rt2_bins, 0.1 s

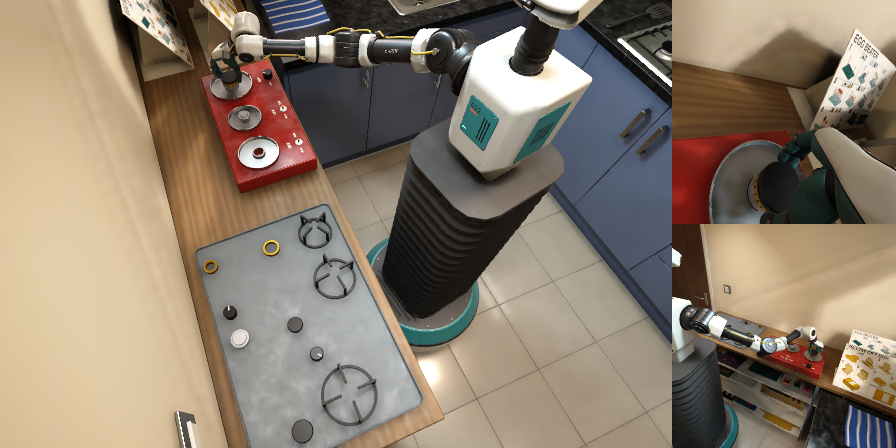R 405 -764 1024, 0 0 -100, 58 -82 0, 61, tips 15 9 125, 24 84 125, 6 85 125, -10 43 56, -22 42 51. Base. Camera 679 368 1975, -25 -41 -87, -85 53 0

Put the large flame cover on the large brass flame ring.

0 128 128 128 128 128 128 82 128 128 128 128 128 128 128 128 128 128 128 130 128 128 129 128 128 128
